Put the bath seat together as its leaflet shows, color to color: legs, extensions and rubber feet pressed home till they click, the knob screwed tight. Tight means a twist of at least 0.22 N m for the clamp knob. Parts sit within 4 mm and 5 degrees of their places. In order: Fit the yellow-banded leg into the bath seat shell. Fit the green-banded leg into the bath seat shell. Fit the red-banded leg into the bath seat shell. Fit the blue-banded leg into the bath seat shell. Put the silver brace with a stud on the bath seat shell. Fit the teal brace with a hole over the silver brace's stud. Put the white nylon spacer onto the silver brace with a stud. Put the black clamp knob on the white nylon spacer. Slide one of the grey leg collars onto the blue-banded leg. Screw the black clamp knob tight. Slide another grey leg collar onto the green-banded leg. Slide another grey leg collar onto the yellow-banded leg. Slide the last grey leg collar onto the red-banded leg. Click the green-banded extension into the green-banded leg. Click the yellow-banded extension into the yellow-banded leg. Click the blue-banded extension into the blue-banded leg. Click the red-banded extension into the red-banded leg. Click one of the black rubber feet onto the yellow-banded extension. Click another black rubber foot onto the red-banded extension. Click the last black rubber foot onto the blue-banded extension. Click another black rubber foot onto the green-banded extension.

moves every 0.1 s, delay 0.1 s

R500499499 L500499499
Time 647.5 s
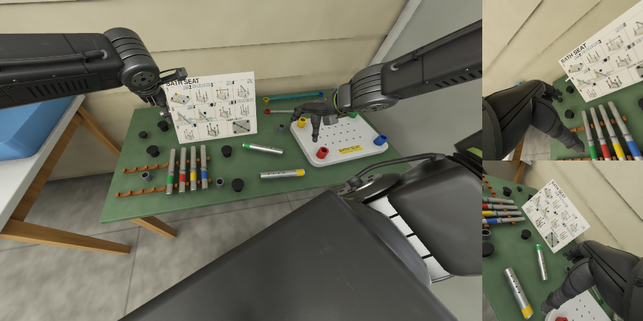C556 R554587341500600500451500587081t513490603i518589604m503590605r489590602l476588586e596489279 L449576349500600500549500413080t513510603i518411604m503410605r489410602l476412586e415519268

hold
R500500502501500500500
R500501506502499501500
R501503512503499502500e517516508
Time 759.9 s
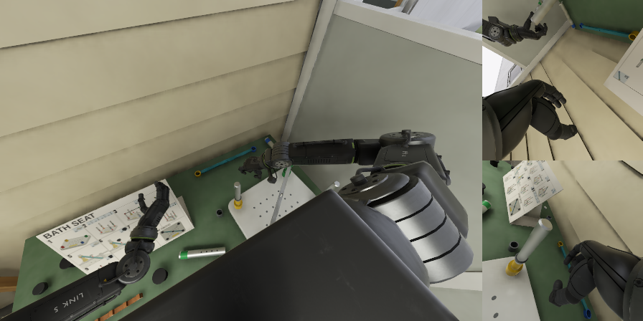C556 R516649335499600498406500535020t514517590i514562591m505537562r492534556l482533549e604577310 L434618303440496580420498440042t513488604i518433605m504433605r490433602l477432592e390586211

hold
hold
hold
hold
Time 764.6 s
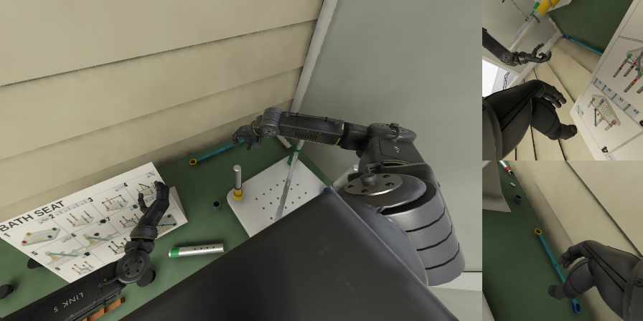C556 R505628365499600504420497560039t513513605i520564606m505564606r492534556l482532550e593580319 L434618303440496580420498439042t513488604i518433605m504433605r490433602l477432592e390586211

R465514564501523501500t500506499i500496499m500496499r500500499l500500499
R463526558500523501500t500501500i500499500m500499500r500501500l500501500
R463541548499522500500i500501500m500501500r500501500
R465553537498520500500m500502500r500500501
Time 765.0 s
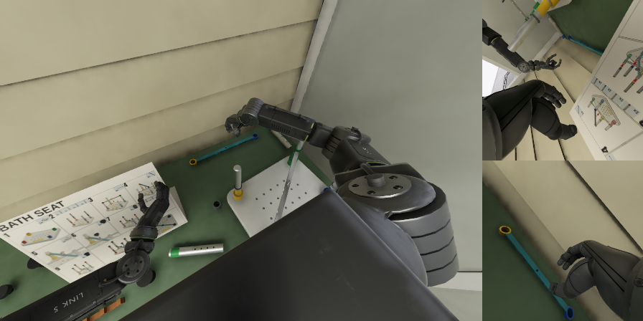C556 R495634384499600503436497577034t513516604i520562605m505563605r492534555l482533550e574589325 L434618303440496580420498439042t513488604i518433605m504433605r490433602l477432592e391586211

R470562526498516499500
R475566517498512499500l500499500
R483561509499508499500r500500499
R489551504500505499500
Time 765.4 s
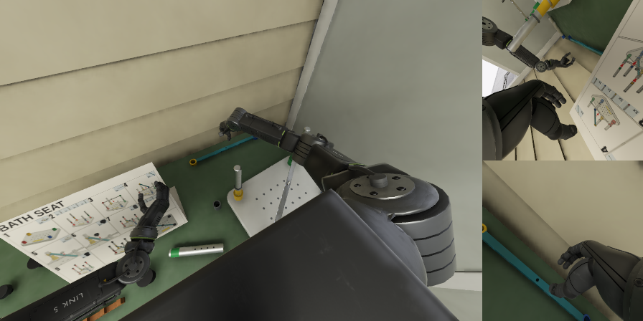C556 R486653392500600499449500586036t513515605i520564605m505564605r492534556l482533550e555595324 L434618303440496580420498439042t513488604i518433605m504433605r490433602l477432592e391586211

R495533501
hold
R500507499501501500500
hold
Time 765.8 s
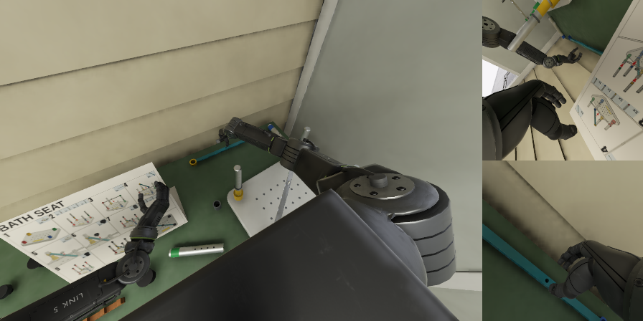C556 R485661392500600500451500587036t513515605i520564605m505564605r492534555l482532550e550598323 L434618303440496580420498439042t513488604i518433605m504433605r490433602l477432592e391586211

hold
hold
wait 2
R501509499
R502518499
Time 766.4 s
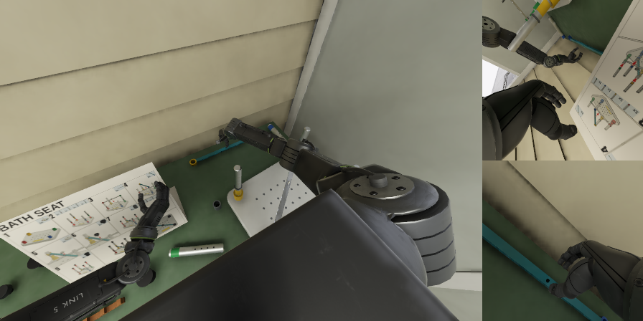C556 R485662392500600500451500587036t513515605i520564605m505564605r492534555l482532550e550598323 L434618303440496580420498440042t513488604i518433605m504433605r490433602l477432592e391586211

R502526499
R502527499
R501523499
R501518499
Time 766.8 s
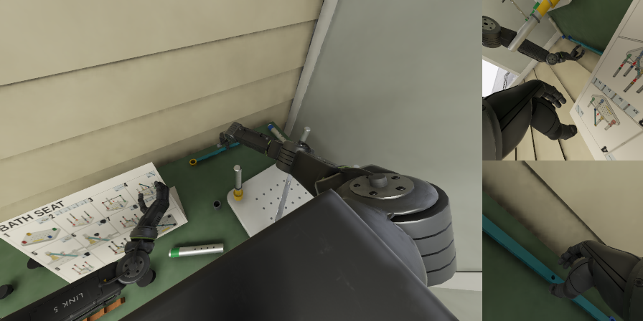C556 R485669392500600500451500587036t513515605i520564605m505564605r492534555l482532550e545599321 L434618303440496580420498439042t513488604i518433605m504433605r490433602l477432592e391586211

hold
hold
hold
hold
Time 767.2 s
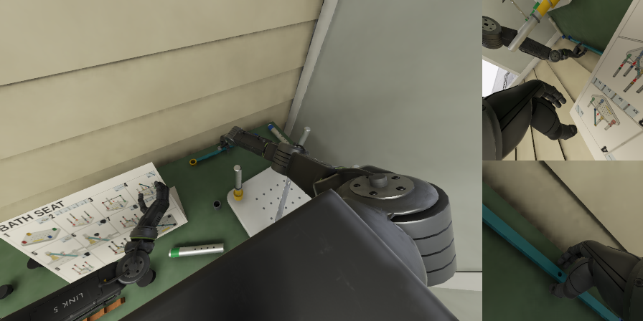C556 R485673392500600500451500587036t513515605i520564605m505564605r492534555l482532550e543600321 L434618303440496580420498440042t513488604i518433605m504433605r490433602l477432592e391586211

hold
Rt500505500i500495500m500495500
hold
Rt500505500i500495500m500495500
Rt500505500i500495500m500495500
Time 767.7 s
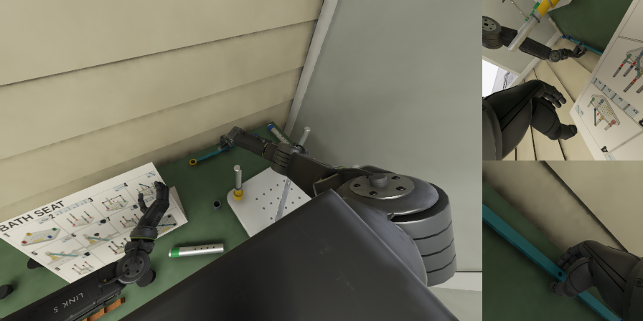C556 R485673392500600500451500587027t513519605i520559605m505559605r492534555l482532550e543600321 L434618303440496580420498440042t513488604i518433605m504433605r490433602l477432592e391586211

Rt500504500i500495500m500495500
Rt500505500i500495500m500495500
Rt500505500i500494500m500495500
Rt500505500i500495500m500495500
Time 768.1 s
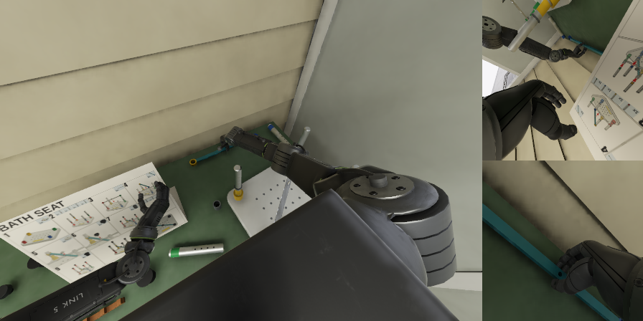C556 R485673392500600500451500587016t513524605i520553606m505553605r492534555l482532550e543600321 L434618303440496580420498440042t513488604i518433605m504433605r490433602l477432592e391586211

Rt500501500i500499500m500497500
Rt500507498i499497499m500498499
Rt501514495i499493497m500495497r500500498l501500498
Rt502519493i499491497m500493496
R500498499r500500497
R500494499t502518494i498490497m499492497l501500498
R500489499r500500498e506496504
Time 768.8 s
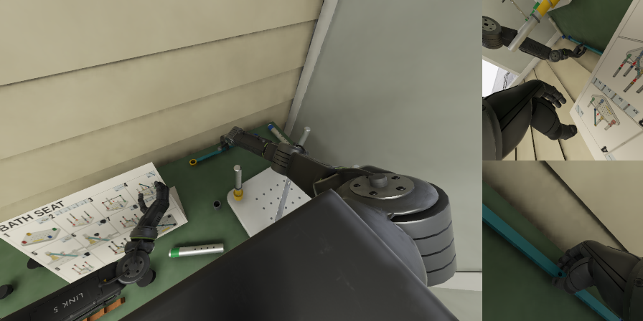C556 R485673392500600500451500587013t513526604i520552606m506552605r492534553l483532548e543600321 L434618303440496580420498440042t513488604i518433605m504433605r490433602l477432592e391586211

R501484499r500500498l500500498
R501477499
R501470499r500500498l500500498
R500464499
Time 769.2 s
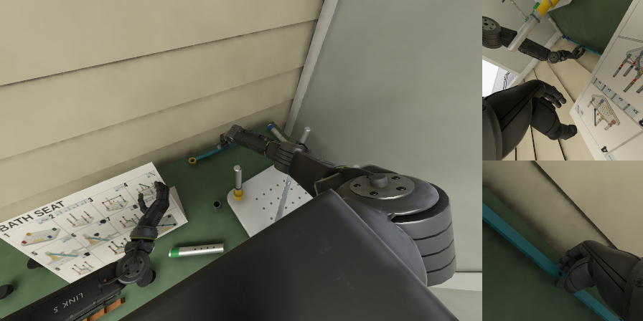C556 R485668392500600500451500587013t513526604i520552606m505552605r492534551l482533546e548598322 L434618303440496580420498440042t513488604i518433605m504433605r490433602l477432592e391586211

R501463499r500500498l500501498
R501469499
hold
Rt501518494r500501499l500501499
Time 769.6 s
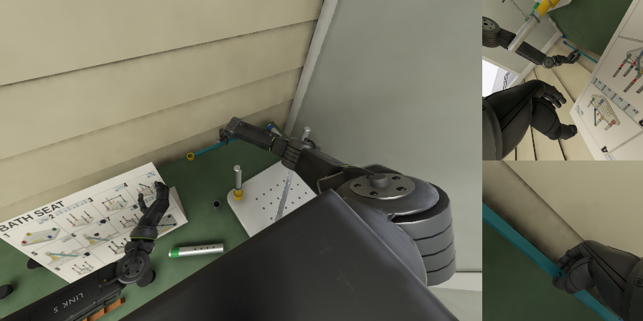C556 R485658392500600500451500587013t513526604i520552606m505552605r492534549l482533544e552597324 L434618303440496580420498440042t513488604i518433605m504433605r490433602l477432592e391586211

hold
R500497499
hold
Rr499501499l500501499
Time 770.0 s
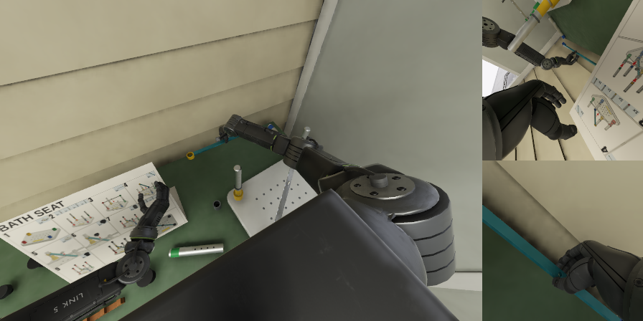C556 R485657392500600500451500587013t512526604i520552606m505552605r492534548l482534543e553596324 L434618303440496580420498440042t513488604i518433605m504433605r490433602l477432592e391586211

R505493502
R513482506
R523468512
R533455517
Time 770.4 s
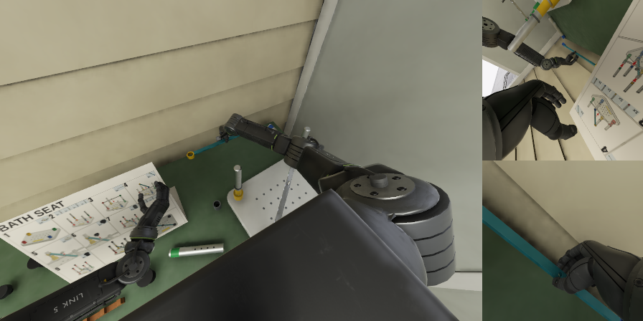C556 R487654393500600500451500587013t512526604i520552606m505552605r491535547l482535542e556595325 L434618303440496580420498440042t513488604i518433605m504433605r490433602l477432592e391586211

R539447521
R542443523
R543441524e530470511
R544440524
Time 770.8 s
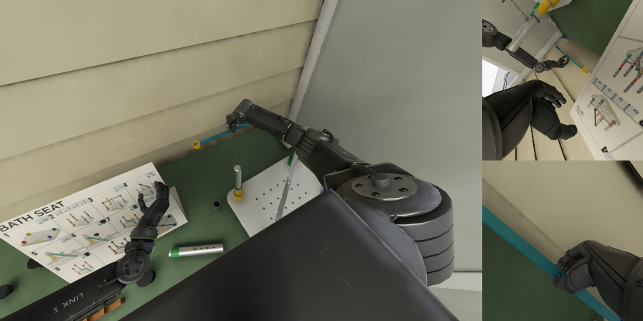C556 R498639399500600500451500587013t512526604i520552606m505552605r491535547l482535542e565588328 L434618303440496580420498440042t513488604i518433605m504433605r490433602l477432592e391586211

R544439523
R544439523
R544439523
R544440523
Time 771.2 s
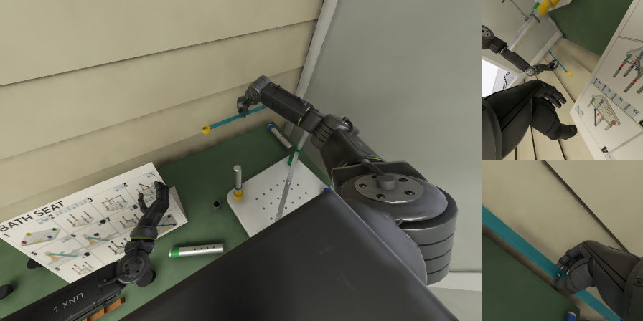C556 R511621407500600500451500587013t512526604i520552606m505552605r491535547l482535542e573579330 L434618303440496580420498440042t513488604i518433605m504433605r490433602l477432592e391586210

R543440523
R543440523
R540444521
R534452518
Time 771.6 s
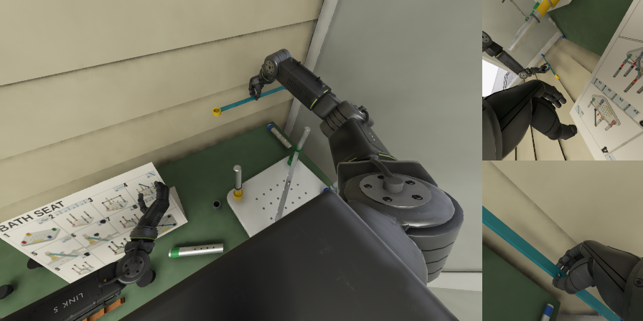C556 R525603415500600500451500587013t512526604i520552606m505552605r491535547l482535542e576570332 L434618303440496580420498440042t513488604i518433605m504433605r490433602l477432592e390586210

R525464512
R515478507
hold
hold
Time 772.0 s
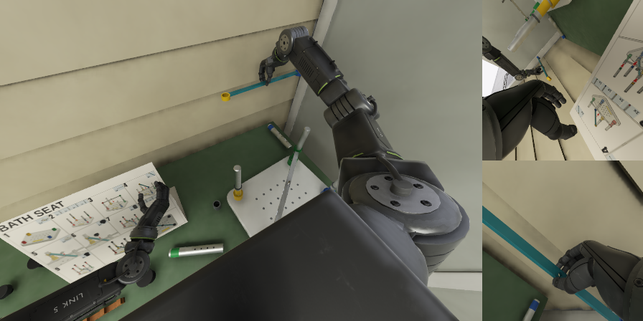C556 R532592419500600500451500587013t512526604i520552606m505552605r491535547l482535542e575566334 L434618303440496580420498440042t513488604i518433605m504433605r490433602l477432592e390586210

hold
hold
hold
B496504497
B490512492
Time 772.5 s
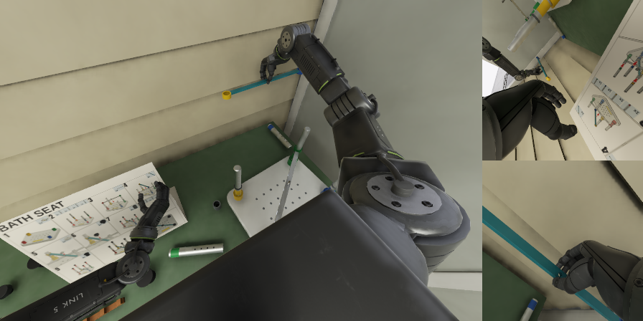C556 R533592419500600500451500587013t512526604i520552606m505552605r491535547l482535542e575566333 L434618303440496580420498440042t513488604i518433605m504433605r490433602l477432592e390586210

L500499497 B483522485
Rt503517494m500491496r500501500 B477530479
B471538474
B466544470
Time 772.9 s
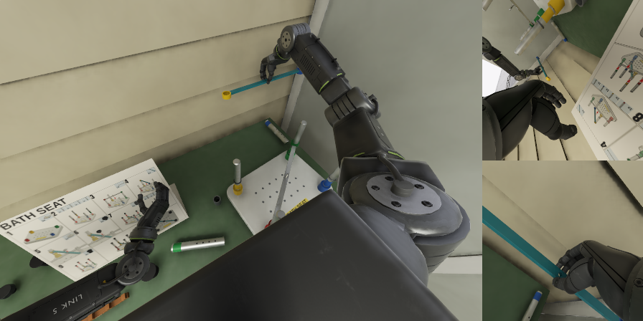C556 R532592419500600500451500587013t512526604i520552606m505552605r491536547l482535542e575566330 L434618302440496580420498439042t513488604i518433605m504433605r490433602l477432592e389585208

B462549466
B459553464
B458556462
B458556462
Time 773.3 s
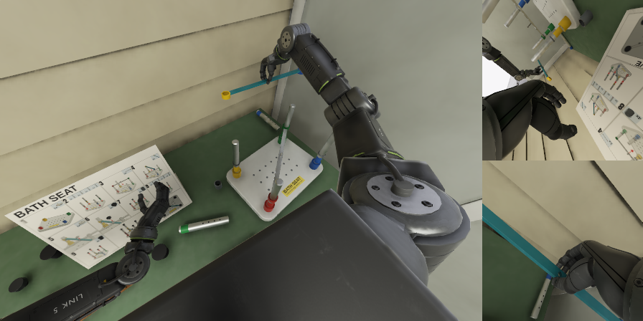C556 R533592419500600500451500587013t513526604i520552606m505552605r491536547l482535542e575566329 L434618303440496580420498439042t513488604i518433605m504433605r490433602l477432592e388586208

B458555462
B460552464
B463548467
B467543471
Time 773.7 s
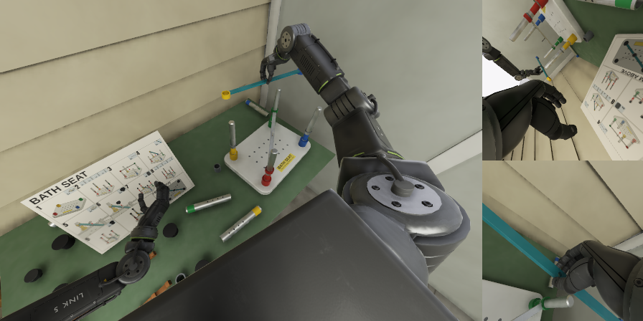C556 R533592420500600500451500587013t513526604i520552606m505552605r491536547l482535542e575566331 L434618303440496580420498440042t513488604i518433605m504433605r490433602l477432592e389586210

B472536475
B478528480
B485519487
B492510493
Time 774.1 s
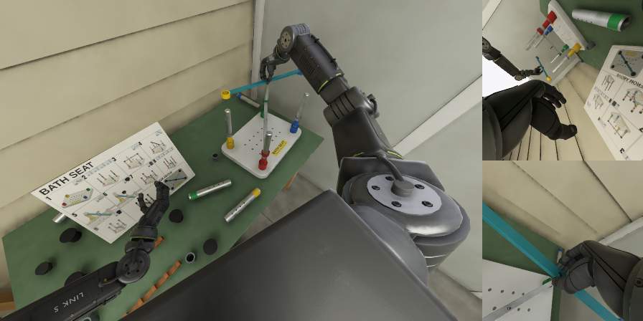C555 R533592420500600500451500587013t513526604i520552606m505552605r491536547l482535542e575566335 L434618304440496580420498440042t513488604i518433605m504433605r490433602l477432592e391586212

hold
hold
hold
hold
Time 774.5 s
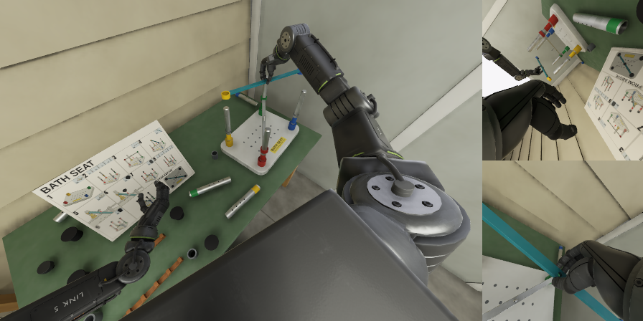C556 R533592419500600500451500587013t513526604i520552606m505552605r491536547l482535542e575566333 L434618303440496580420498440042t513488604i518433605m504433605r490433602l477432592e390586210

hold
hold
hold
Rt501517494i499490496m500492496
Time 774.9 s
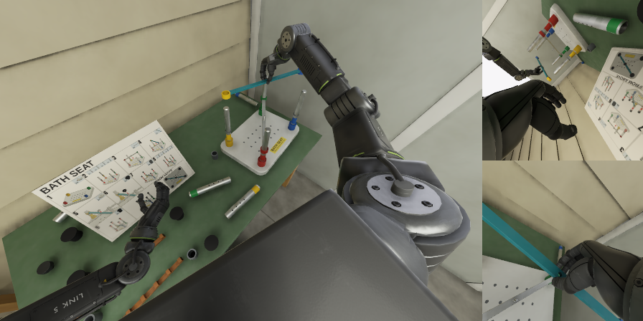C556 R533592419500600500451500587013t513526604i520552606m505552605r491536547l482535542e575566334 L434618303440496580420498439042t513488604i518433605m504433605r490433602l477432592e391586211

hold
hold
R501503492500503500500
R503507487501507500500
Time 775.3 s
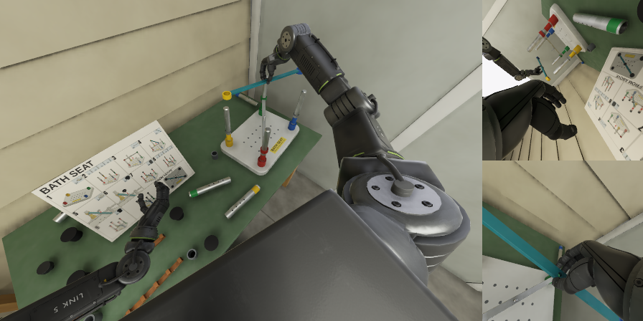C556 R533592419500600500451500587013t512526604i520551605m505552605r491536547l482535542e576566333 L434618303440496580420498440042t513488604i518433605m504433605r490433602l477432592e391586210

R504512482501510500500
R505513481501511500500
R505512481501510500500
R504510483501508500500
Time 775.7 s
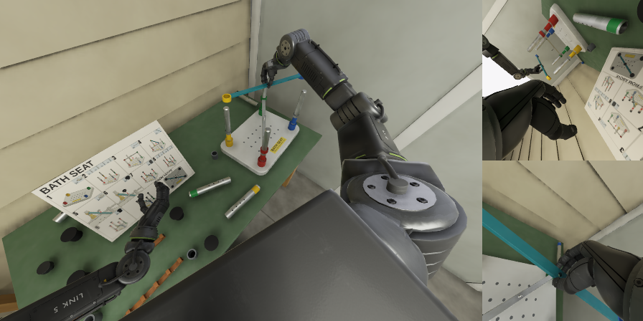C556 R534596415500600501460499592013t512526604i520551605m505552605r491536547l482535542e582569330 L434618303440496580420498440042t513488604i518433605m504433605r490433602l477432592e390586210

R503508487500506500500
R502505491500505500500
R501503494
hold
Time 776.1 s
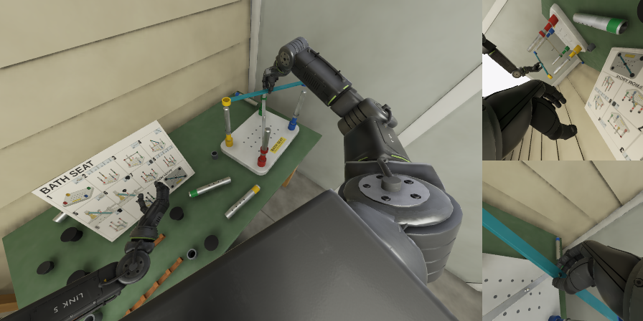C556 R535599411500600502467498594013t512526604i520551605m505552605r491536547l482535542e585570328 L434618303440496580420498440042t513488604i518433605m504433605r490433602l477432592e390586211

hold
Rt503518494i498491497
hold
hold
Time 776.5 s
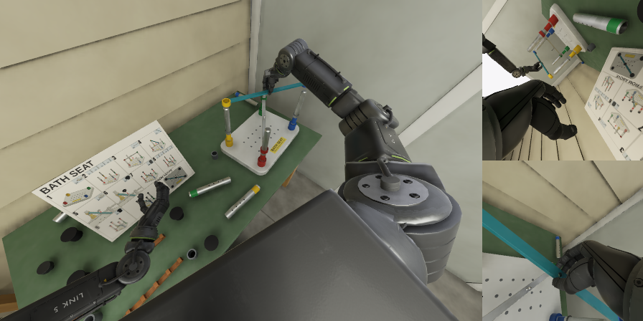C556 R535599411500600502467499595013t512526604i520551605m505552605r491536547l482535542e586570328 L434618303440496580420498440042t513488604i518433605m504433605r490433602l477432592e390586211

R500502499499502500500
R500505499499503500500
R499508499499504499500
R499509498499504499500
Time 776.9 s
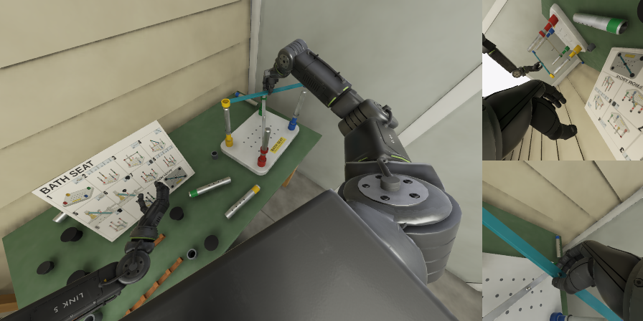C556 R535600411500600501469499595013t513526604i520551605m505551605r491536547l482535542e585570328 L434618303440496580420498440042t513488604i518433605m504433605r490433602l477432592e390586211

R499510498
R500510498
R500511499
R500510499
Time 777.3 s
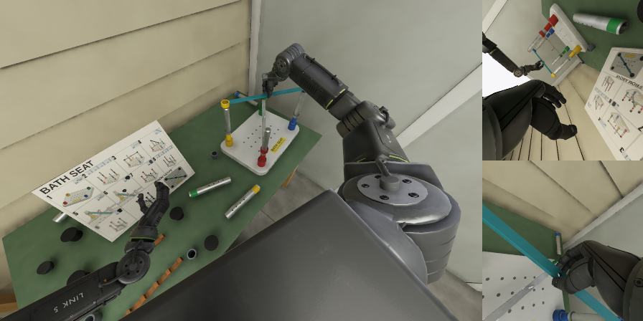C556 R535604411501600500472500596013t513526604i520551605m505551605r491536547l482535542e585572328 L434618303440496580420498440042t513488604i518433605m504433605r490433602l477432592e391586211

R500507499
hold
R500505499
hold
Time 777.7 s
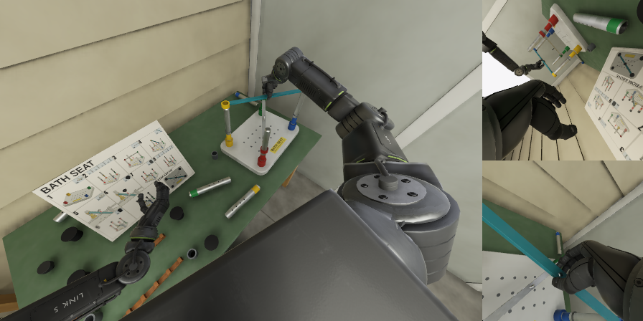C556 R535605411501600500472500596013t513526604i520551605m505551604r491536547l482535542e585572328 L434618303440496580420498440042t513488604i518433605m504433605r490433602l477432592e391586211

hold
hold
R500497498
R500491498
R500486499m499493498
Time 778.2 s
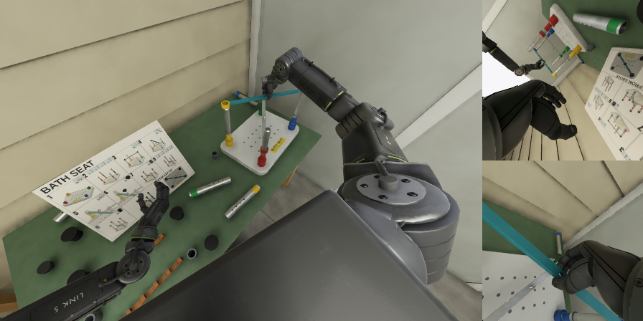C556 R535605411501600500472500596013t513526604i520551605m505551604r491536547l482535542e585572328 L434618303440496580420498440042t513488604i518433605m504433605r490433602l477432592e391586211

R500482499
R500484498
hold
hold
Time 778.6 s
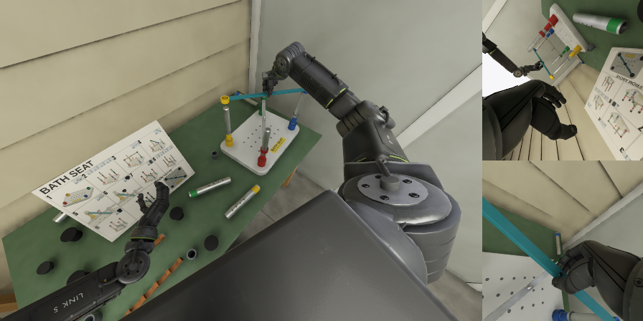C556 R535601411501600500472500596013t513526604i520551605m505551605r491536547l482535542e585571328 L434618303440496580420498439042t513488604i518433605m504433605r490433602l477432592e390586211

hold
hold
hold
R499499498501498499500
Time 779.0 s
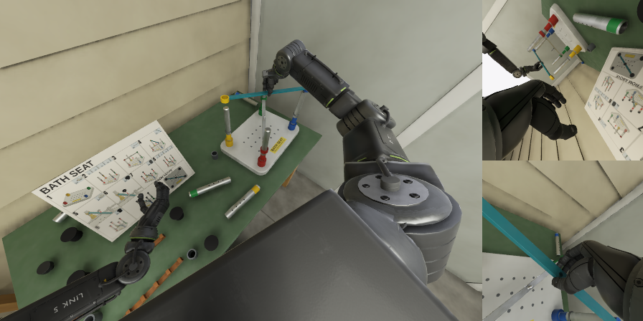C556 R535600411501600500472500596013t513526604i520551605m505551605r491536547l482535542e584570328 L434618303440496580420498440042t513488604i518433605m504433605r490433602l477432592e390586210

R499499498503497497500
R499500498504496496500
R499500498504496496500
hold
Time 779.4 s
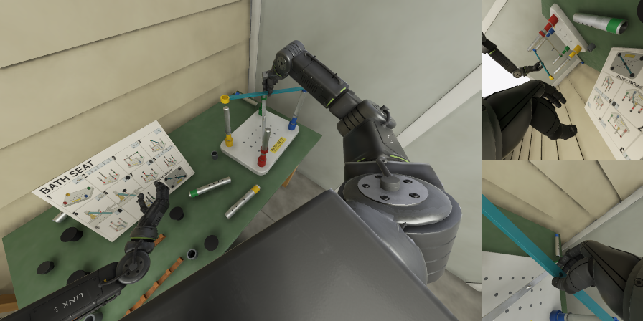C556 R535601411504600503469499595013t513526604i520551605m505551605r491536547l482535542e585571328 L434618303440496580420498440042t513488604i518433605m504433605r490433602l477432592e390586210

R499499499501498499500
R500498499
hold
hold
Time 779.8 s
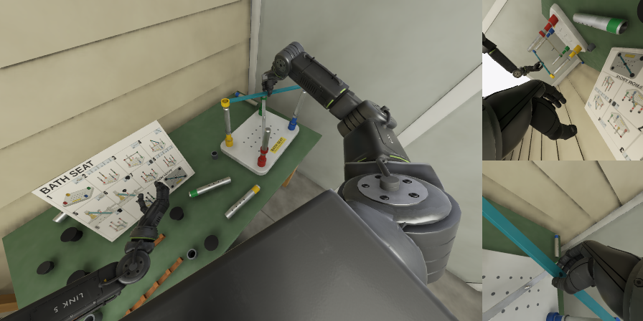C556 R535601411505600504467498594013t513526604i520551605m505551605r491536547l482535542e585571328 L434618303440496580420498440042t513488604i518433605m504433605r490433602l477432592e390586211

hold
R500502498501500499500
R500505498501499499500
R500509498
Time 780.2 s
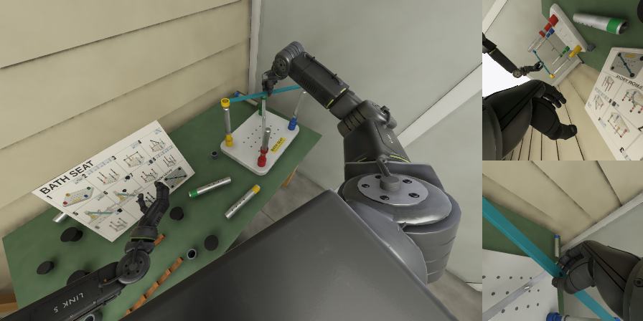C556 R535601411506600504467498594013t513526604i520551605m505551605r491536547l482535542e585571328 L434618303440496580420498440042t513488604i518433605m504433605r490433602l477432592e390586211

R501511498501499499500
R501512498
R500512499
hold
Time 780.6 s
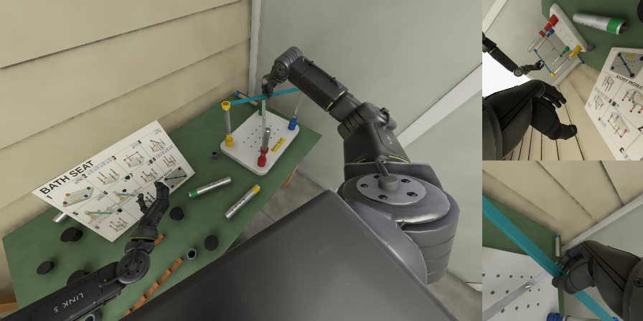C556 R535605411506600505466497594013t513526604i520551605m505551605r491536547l482535542e586572327 L434618303440496580420498440042t513488604i518433605m504433605r490433602l477432592e390586210

hold
hold
R500499498t501518494
hold
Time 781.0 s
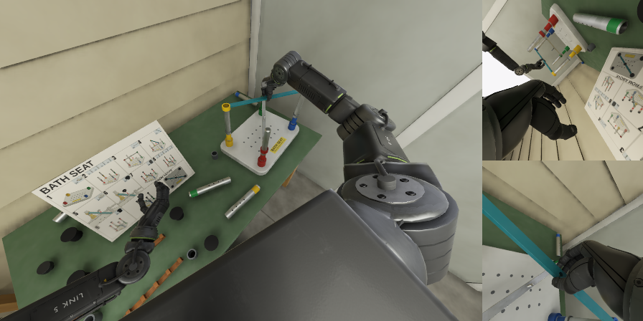C556 R535607411507600505466497594013t513526604i520551605m505551605r491536547l482535542e585573327 L434618303440496580420498440042t513488604i518433605m504433605r490433602l477432592e390586210

hold
R500503499500500501500
R500509499500500502500
R500517499
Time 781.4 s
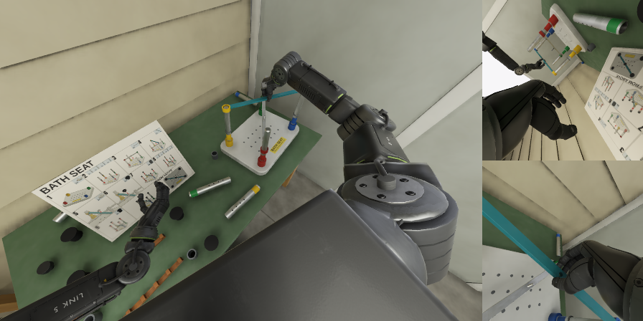C556 R535608411506600505466497594013t513526604i520551605m504551605r491536547l482535542e586573327 L434618303440496580420498440042t513488604i518433605m504433605r490433602l477432592e390586211

R500524498500500502500
R500530498
R500535498
R500538498
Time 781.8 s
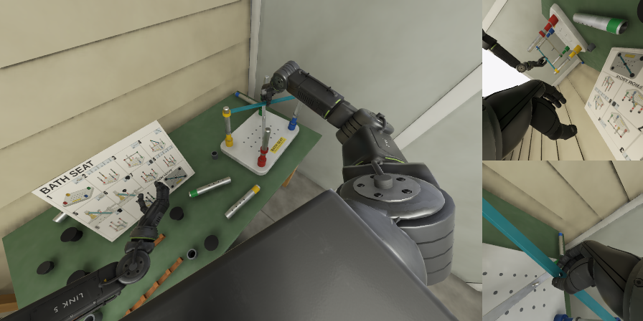C556 R535616411504600505466497594013t513526604i520551605m504551605r491536547l482535542e585576326 L434618303440496580420498440042t513488604i518433605m504433605r490433602l477432592e390586211

R500539499500500500500
R500540499e493512498
R500539498
R500533498
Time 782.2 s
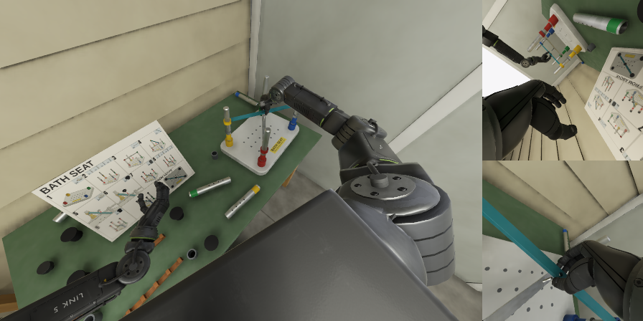C556 R535629411504600505466497594013t513526604i520551605m504551605r491536547l482535542e584580325 L434618303440496580420498440042t513488604i518433605m504433605r490433602l477432592e390586211

R500526498
R500519498
R500514499
R500508499
